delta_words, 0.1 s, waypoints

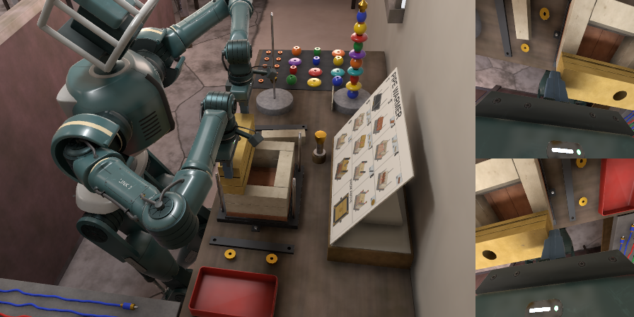R -89 765 780, -1 100 -2, -19 -2 -98, 0. L -44 765 1021, 1 100 2, -19 2 -98, 0. Base. Camera 955, -6 68 73, 100 9 0

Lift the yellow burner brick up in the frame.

R right 1 down 4 away 7 tipaway 1 cw 1 open 1 L left 2 down 4 near 6 tipnear 1 open 1 B500500500
